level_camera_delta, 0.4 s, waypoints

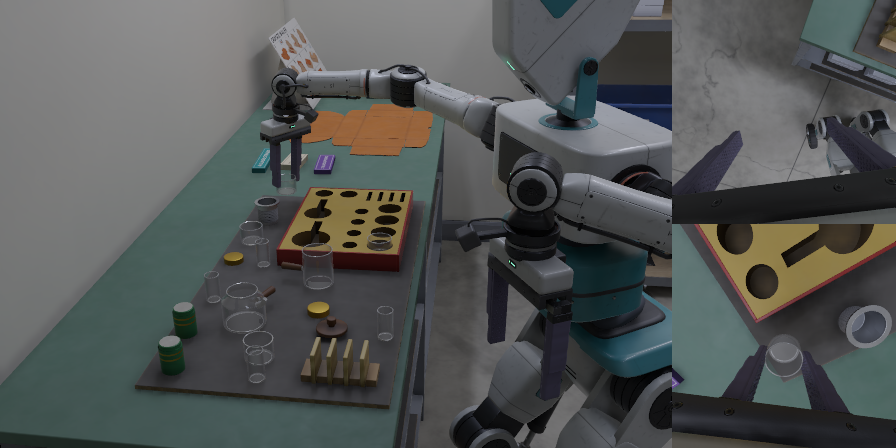R -155 726 1893, -6 100 7, -73 0 -68, 52. L 231 613 886, 0 100 0, -31 0 95, 128. Base. Camera 802, -1 41 91, 100 3 0

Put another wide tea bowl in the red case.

R561459486500526499497 L501500501 B500500500
